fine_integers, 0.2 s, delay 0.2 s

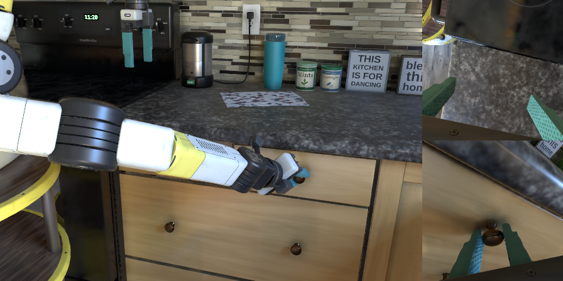R 740 456 42, 37 85 -38, 71 0 71, 31. L 243 569 303, 0 0 -100, 0 100 0, 110. Camera 811 -546 484, -28 90 -33, 96 30 1
73969,45585,4214,-13153,-21063,-16495,3099,24344,56885,30313,0,-31394,46,11000

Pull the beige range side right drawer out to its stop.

74168,36639,4303,-13149,-21048,-16540,0,24333,56774,30366,-3,-31407,15,11000
